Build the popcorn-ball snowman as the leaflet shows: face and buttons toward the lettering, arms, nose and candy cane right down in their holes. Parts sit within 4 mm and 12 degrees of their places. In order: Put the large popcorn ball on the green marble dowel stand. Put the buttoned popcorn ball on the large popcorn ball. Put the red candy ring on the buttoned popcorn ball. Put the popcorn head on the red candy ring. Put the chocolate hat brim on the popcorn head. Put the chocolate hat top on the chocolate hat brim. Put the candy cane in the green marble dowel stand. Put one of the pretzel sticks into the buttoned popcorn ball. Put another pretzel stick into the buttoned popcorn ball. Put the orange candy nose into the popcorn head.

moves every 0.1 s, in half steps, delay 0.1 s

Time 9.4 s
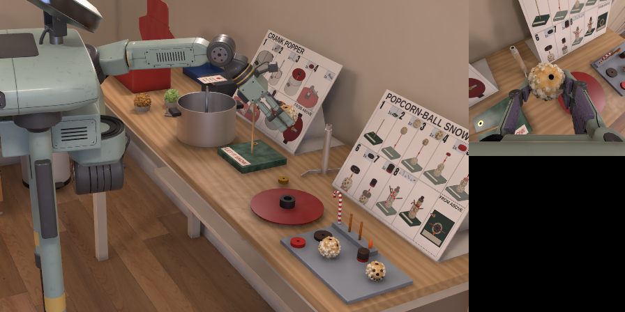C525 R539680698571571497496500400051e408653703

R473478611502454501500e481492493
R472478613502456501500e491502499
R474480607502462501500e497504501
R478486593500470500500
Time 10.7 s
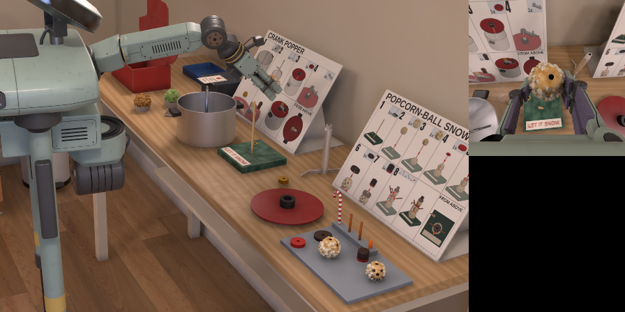C525 R530674735565571529541500409051e405653702

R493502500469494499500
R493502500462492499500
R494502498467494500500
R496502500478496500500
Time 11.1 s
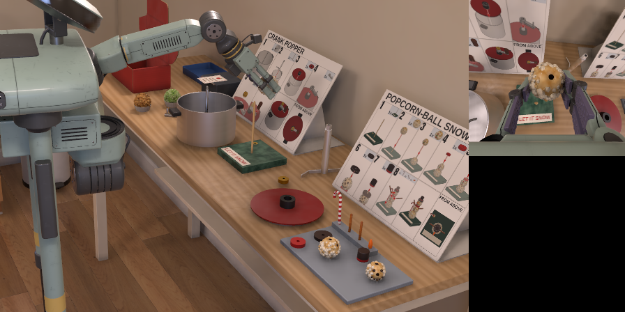C525 R529674735564575517545481413051e406656704

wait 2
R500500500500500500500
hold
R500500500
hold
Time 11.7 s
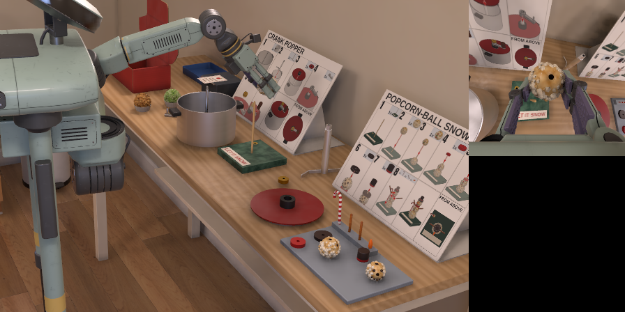C525 R529674735564576512546475415051e407657704

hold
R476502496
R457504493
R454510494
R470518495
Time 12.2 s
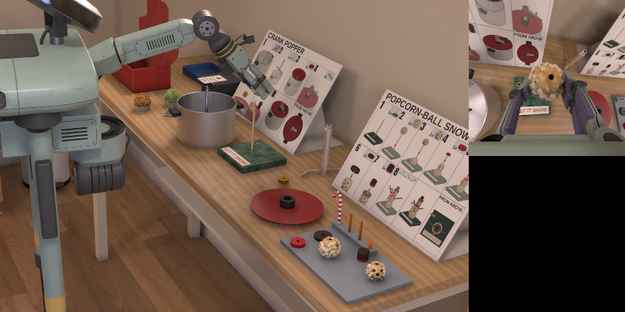C525 R523675734564576513546476415051e403658703

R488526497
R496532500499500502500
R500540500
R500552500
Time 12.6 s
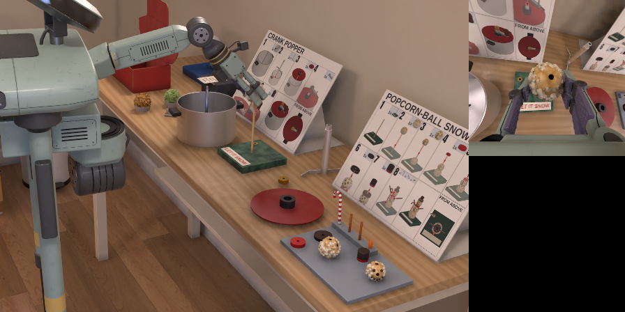C525 R520680734563576512546476415051e398660703

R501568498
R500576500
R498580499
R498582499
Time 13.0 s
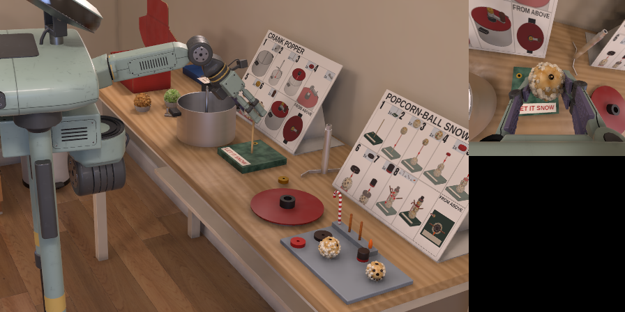C525 R520695734563576512546476415051e396666704

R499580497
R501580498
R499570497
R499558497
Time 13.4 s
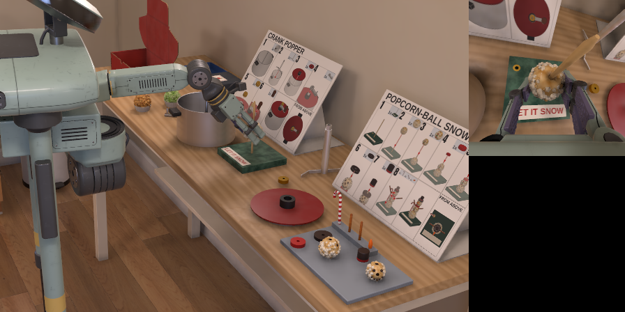C525 R520711734563576513546476415051e394674704

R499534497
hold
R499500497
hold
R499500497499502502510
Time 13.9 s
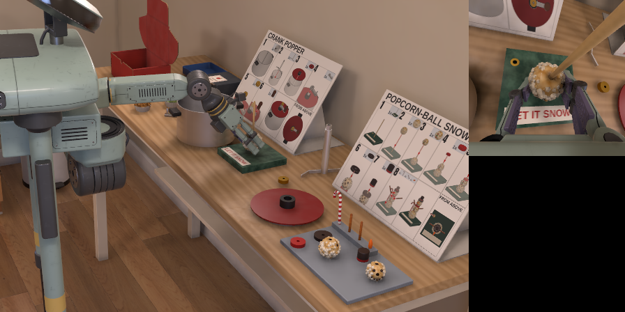C525 R520717734564576513546476415051e394678705

R499500497499502502506
hold
hold
R502498501498500499504
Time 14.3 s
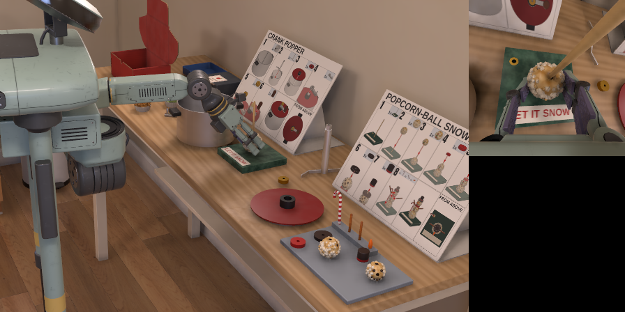C525 R520718733563577512546476414057e394678705

hold
hold
hold
R500500500502500501515
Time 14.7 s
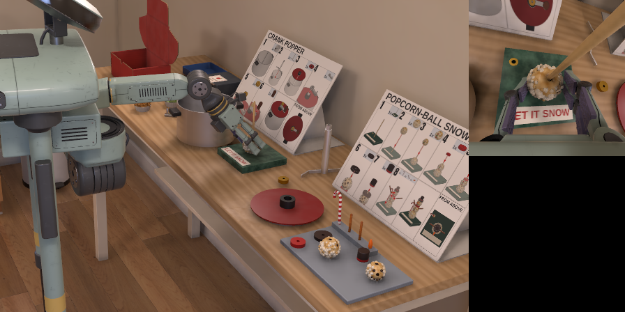C525 R520717734564576511546475415061e394678705

hold
R500500500500500500500
hold
hold
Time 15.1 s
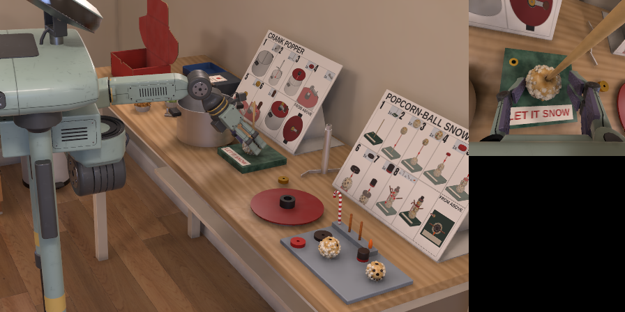C525 R520717734563577512546475415076e394678705

hold
R485484497
R473468494
R464458493
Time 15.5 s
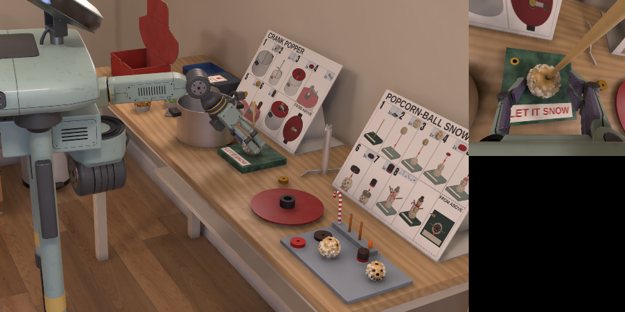C525 R519715733563576512546475415076e393677704

R468460491
R476462478502506501500
R488464456501516503500
R497466431501526503500
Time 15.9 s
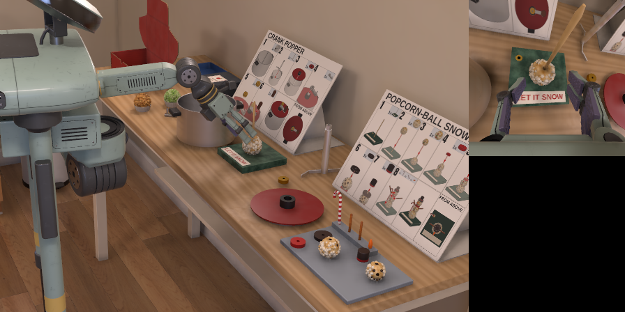C525 R513707730564576511543476413076e387674701

R505466411502534504494
R512470396503540507500
R518472390503544507500
R520476392503546507500
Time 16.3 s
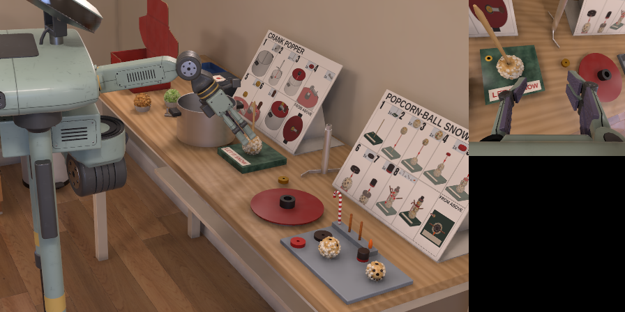C525 R514700711562579497522479405070e388672701

R523478391504550505500
R526482393505552503500
R531488394505552503500
R535494394507554504500
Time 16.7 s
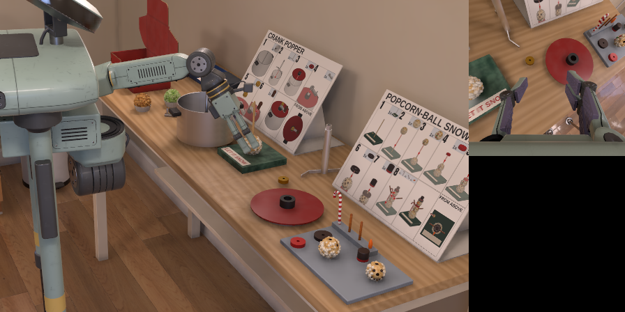C525 R519696688555581479487483402070e397671705

R540498395507556504500
R545502398508558503500
R550510401508558503500
R552516408509556501500
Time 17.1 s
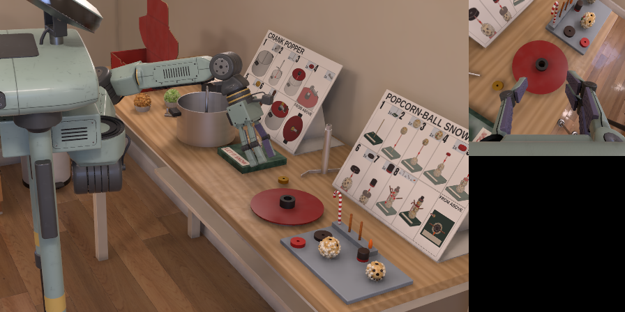C525 R527696667540584464450488414070e415670710

R554520409507556500500
R556522410507554497500
R559522409507554497500
R559520409509554497500
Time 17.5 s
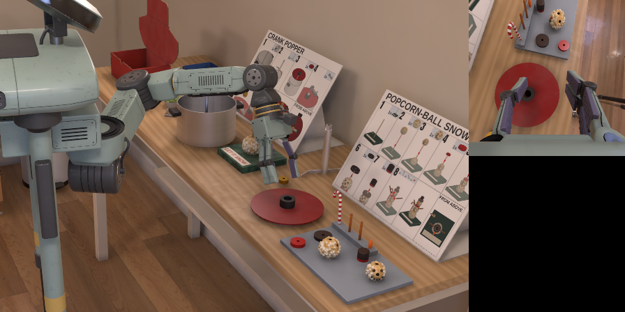C525 R539700647524586456420492441070e441671710

R554516409508552495500
R554512406506548494500
R554510406505544496500
R555510407505542496500
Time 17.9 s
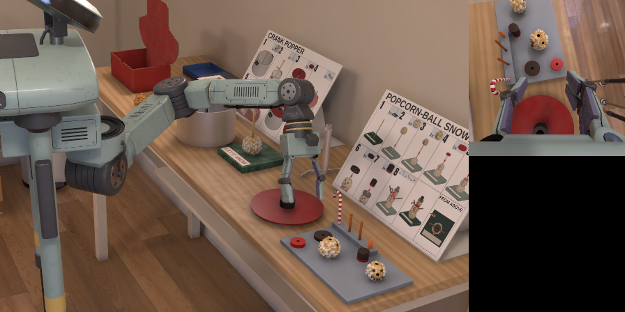C525 R550703628509588454404496474070e466672702

R554510413505536496500
R548508426503528495500
R539508444503520495500
R523506472500510496500
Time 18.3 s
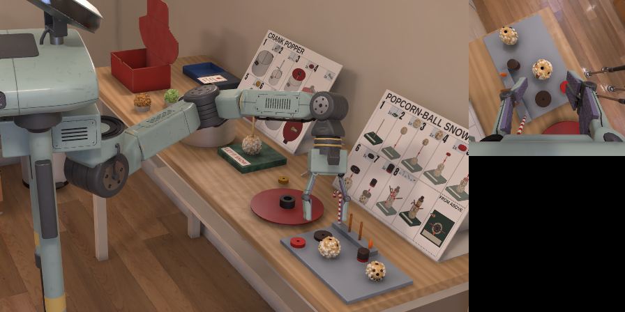C525 R561705611500590456400499498070e487672689

R510502488499504497500
hold
hold
hold
hold
